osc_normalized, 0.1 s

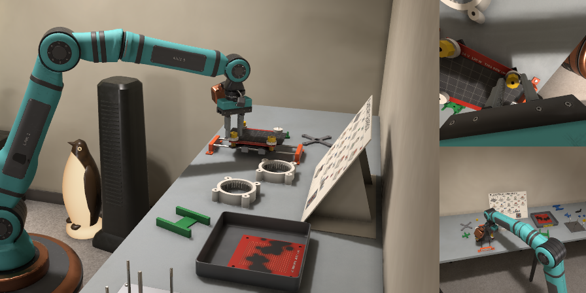R 836 -19 89, 0 0 -100, -98 -20 0, 34. Base. Camera 358 -1676 687, 23 91 -35, 97 -24 2

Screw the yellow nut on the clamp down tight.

[0.000, 0.000, 0.000, 0.000, 0.000, 0.000, 0.99, 0.000, 0.000, 0.000]
